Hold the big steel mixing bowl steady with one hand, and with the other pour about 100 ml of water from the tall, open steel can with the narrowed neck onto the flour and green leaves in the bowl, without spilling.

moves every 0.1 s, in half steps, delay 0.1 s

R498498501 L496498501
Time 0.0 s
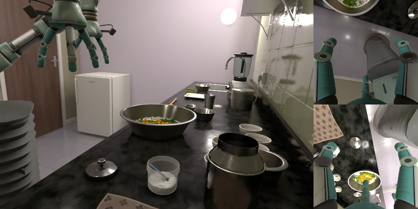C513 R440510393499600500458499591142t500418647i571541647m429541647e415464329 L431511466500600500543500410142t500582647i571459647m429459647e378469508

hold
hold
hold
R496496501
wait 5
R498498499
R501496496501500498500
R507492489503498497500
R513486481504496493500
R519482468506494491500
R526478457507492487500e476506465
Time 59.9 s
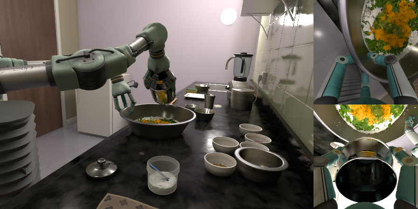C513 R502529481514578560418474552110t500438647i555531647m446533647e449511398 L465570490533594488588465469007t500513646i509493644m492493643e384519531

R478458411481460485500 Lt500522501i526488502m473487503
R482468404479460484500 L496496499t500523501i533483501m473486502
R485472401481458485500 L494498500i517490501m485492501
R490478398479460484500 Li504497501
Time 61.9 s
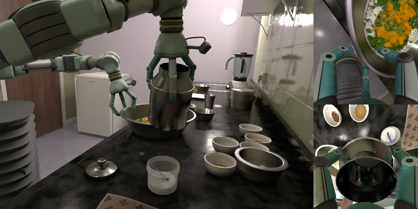C513 R510525391509599513418515445110t500438647i555532647m445533647e445492354 L462565491532594489588466468067t500541647i536479647m464480646e381516533

R542512387477460484500 L470420511
R548516389478460482500 L468416510
R554522390478460482500 L468414510
R558536395480464482500 L468420510
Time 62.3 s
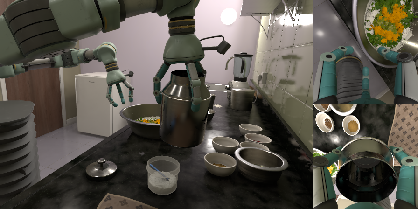C513 R518528375515599505431514429110t500438647i555532647m445534647e445493350 L458554493532594489588466468067t500541647i536479647m464480646e378508535

R560548404482470483500 L471430509
R555566425487480488500 L477444508e494480500
R544578450 L482458506e496486499
R529582475497494497500 L488474505
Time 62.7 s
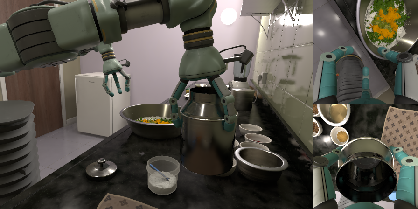C513 R528537360522598499444512418110t500438647i555532647m445534647e447499352 L454544494532594489588466468067t500541647i536479647m464480646e375503536

R518578494500498500500
R507568504499500502500
R501558511
R497548512499500502500m550471487
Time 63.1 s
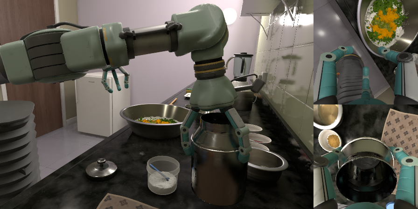C513 R533551358521598499446511417110t500438647i555532647m445533647e450506355 L453541494532594489588466468067t500541647i536479647m464480646e375502536

R495536511
R493528511
R494518509
R492512506500500500500
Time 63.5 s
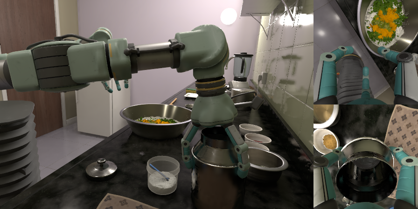C513 R533558359521598499446510417110t500438647i555532647m445534647e450510356 L453541494532594489588466468067t500541647i536479647m464480646e375502536

R493504504
R491500504
hold
hold
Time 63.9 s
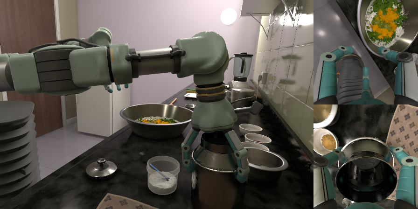C513 R534560360520598499446510417110t500438646i555531647m446534647e451510357 L453541494532594489588466468067t500541647i536479647m464480646e375502536

hold
hold
hold
hold
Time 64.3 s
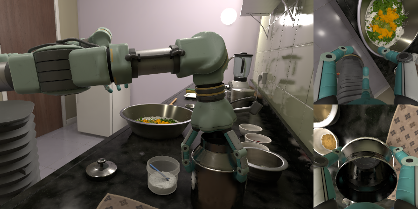C513 R534560360520598499446510417110t500438646i555531647m446534647e451510357 L453541494532594489588466468067t500541647i536479647m464480646e375502536

L498496499
hold
hold
L498498501
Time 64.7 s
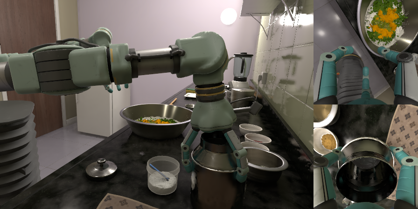C513 R533560360520598499446510417110t500438646i555531647m446534647e451510357 L454541494532594489588466468067t500541647i536479647m464480646e375502536

hold
hold
hold
hold
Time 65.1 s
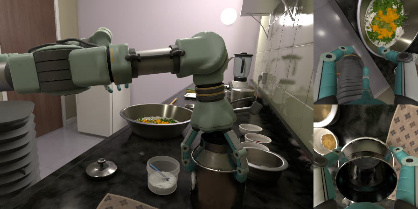C513 R533560360520598499446510417110t500438646i555531647m446534647e451510357 L454541494532594489588466468067t500541647i536479647m464480646e375502536

hold
hold
hold
hold
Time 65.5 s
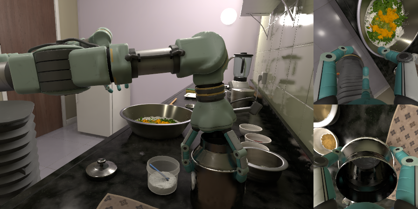C513 R533560360520598499446510417110t500438646i555531647m446534647e451510357 L454542494532594489588466468067t500541647i536479647m464480646e375502536

hold
hold
hold
hold
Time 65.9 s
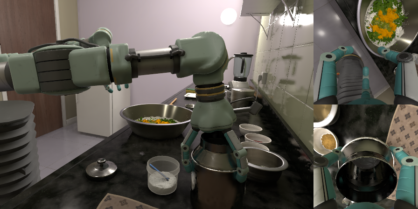C513 R533560360520598499446510417110t500438646i555531647m446534647e451510357 L454542494532594489588466468067t500541647i536479647m464480646e375502536

hold
hold
hold
hold
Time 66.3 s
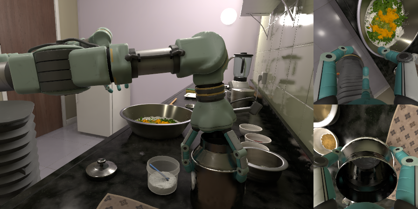C513 R533560360520598499446510417110t500438646i555531647m446534647e451510357 L454542494532594489588466468067t500541647i536479647m464480646e375502536

hold
hold
hold
Ri450472486m550469486
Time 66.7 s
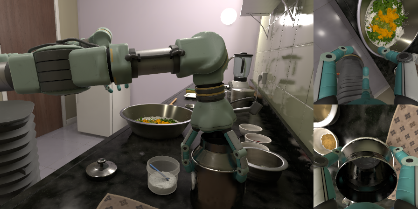C513 R533560360520598499446510417110t500438646i555531647m446534647e451510357 L454542494532594489588466468067t500541647i536479647m464480646e375502536

hold
hold
hold
hold
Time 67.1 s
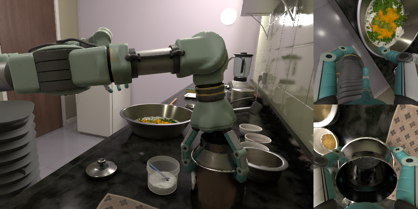C513 R533560360520598499446510417110t500438646i555531647m445534647e451510357 L454542494532594489588466468067t500541647i536479647m464480646e375502536

hold
hold
hold
hold
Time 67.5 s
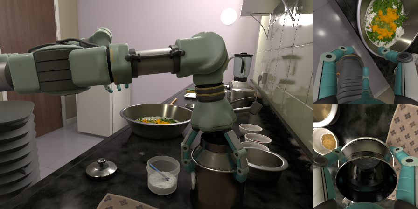C513 R533560360520598499446510417110t500438646i555531647m445534647e451510357 L454542494532594489588466468067t500541647i536479647m464480646e375502536

hold
hold
hold
hold
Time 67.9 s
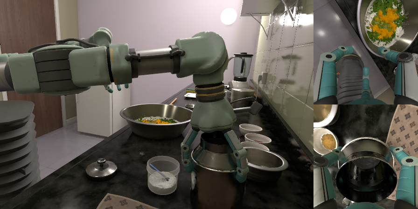C513 R533560360520598499446510417110t500438646i555531647m445534647e451510357 L454542494532594489588466468067t500541647i536479647m464480646e375502536

hold
hold
hold
hold
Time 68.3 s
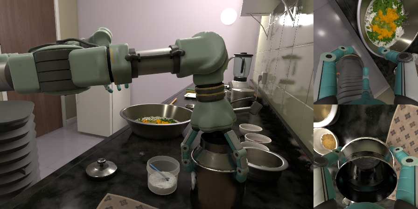C513 R533560360520598499446510417110t500438646i555531647m445534647e451510357 L454542494532594489588466468067t500541647i536479647m464480646e375502536

hold
hold
hold
R493500502t500535496i454475490m546472490
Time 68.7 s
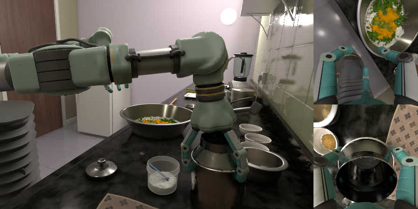C513 R533560360520598499446510417110t500438646i555531647m445534647e451510357 L454542494532594489588466468067t500541647i536479647m464480646e375502536

Rt500516500i478488500m522487500
Rt500499500i500500501m500500501
Rt500498500i501501500m498501500
Rt500498500i501502500m497501500
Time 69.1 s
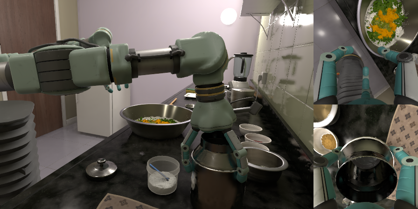C513 R533560360520598499446510417114t500436646i557532647m445535647e451510357 L454541494532594489588466468067t500541647i536479647m464480646e375502536

Rt500498500i502502500m497502500
Rt500490500i507505500m492504500
Rt500482500i513508500m487506500
Rt500486500i510506500
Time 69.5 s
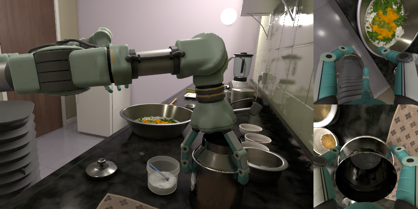C513 R533560360520598499446510417130t500428647i563536647m437538647e451511357 L454541494532594489588466468067t500541647i536479647m464480646e375502536

Rt500494500
Rm499500500
Rt500501500
hold
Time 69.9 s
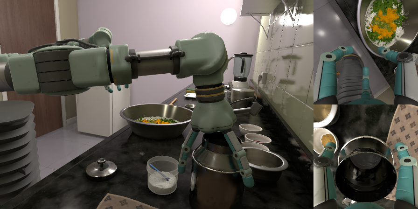C513 R534560360520598499446510417142t500417647i571541647m429542647e451511357 L454541494532594489588466468067t500541647i536479647m464480646e375502536

hold
hold
hold
hold
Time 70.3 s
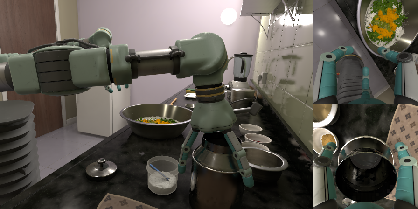C513 R534560360521598499446510417142t500418647i571541647m429541647e451511357 L454541494532594489588466468067t500541647i536479647m464480646e375502536

hold
hold
hold
hold
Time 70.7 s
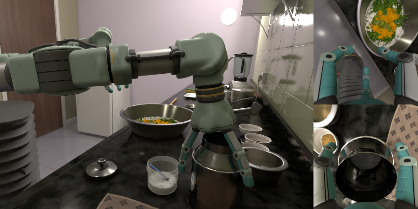C513 R534560360521598499446510417142t500418647i571541647m429541647e451511357 L454541494532594489588466468067t500541647i536479647m464480646e375502536

hold
R492496500
R489486501
R485470500
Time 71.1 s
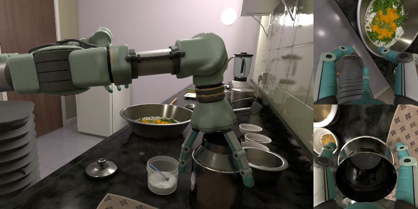C513 R534560360520598499446510417142t500418647i571541647m429541647e451510357 L454541494532594489588466468067t500541647i536479647m464480646e375502536

R479448501
R473428501
R464410503
R458394503
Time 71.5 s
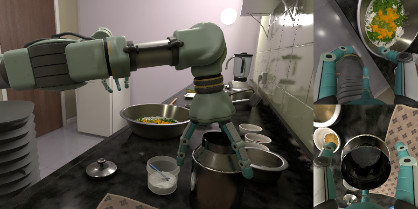C513 R532552360521598499446510417142t500418647i571541647m429541647e449505352 L454542494532594489588466468067t500541647i536479647m464480646e375502536

R451386504e484446481
R445384504
R443392504
R445406504
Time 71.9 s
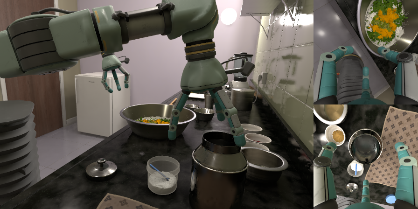C513 R524533361521598499446511417142t500418646i571541647m429541647e445496347 L454542494532594489588466468067t500541647i536479647m464480646e375502536

R451426504
R460444504499500502500
R472464503
hold
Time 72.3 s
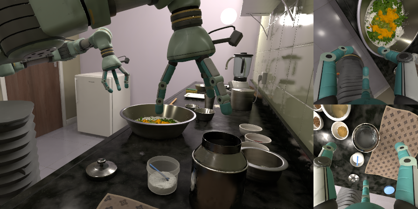C513 R518524361521598499446510417142t500418646i571541647m429541647e442490343 L454541494532594489588466468067t500541647i536479647m464480646e375502536

hold
R494496500
hold
hold
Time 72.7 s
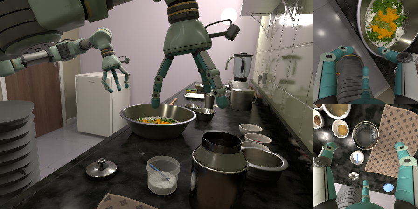C513 R517522361520598498446510417142t500418646i571541647m429541647e441490343 L454542494532594489588466468067t500541647i536479647m464480646e375502536

hold
hold
hold
hold
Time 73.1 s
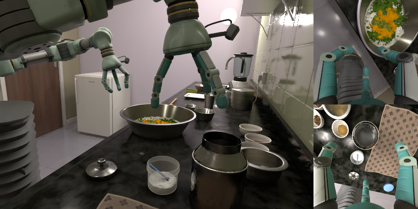C513 R517522361520598498445510417142t500418646i571541647m429541647e441490343 L454541494532594489588466468067t500541647i536479647m464480646e375502536

hold
hold
hold
hold
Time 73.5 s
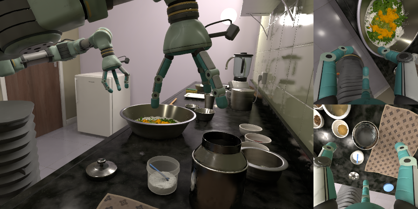C513 R517522361520598498445510417142t500418646i571541647m429541647e441490343 L454541494532594489588466468067t500541647i536479647m464480646e375502536

hold
hold
hold
hold
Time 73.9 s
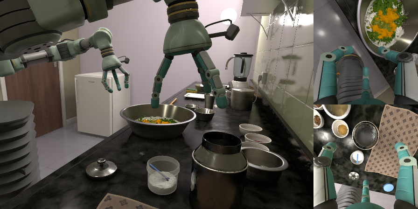C513 R517522361520598498445510417142t500418646i571541647m429541647e441490343 L454541494532594489588466468067t500541647i536479647m464480646e375502536

hold
hold
hold
hold
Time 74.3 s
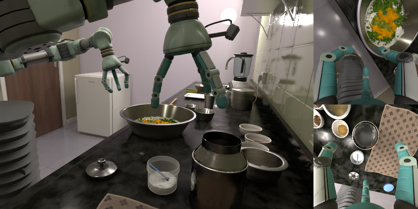C513 R517522361520598498445510417142t500418646i571541647m429541647e441490343 L454541494532594489588466468067t500541647i536479647m464480646e375502536

hold
hold
hold
hold
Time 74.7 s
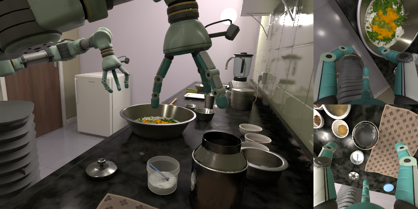C513 R517522361520598498445510417142t500418646i571541647m429541647e441490343 L454541494532594489588466468067t500541647i536479647m464480646e375502536

hold
hold
hold
hold
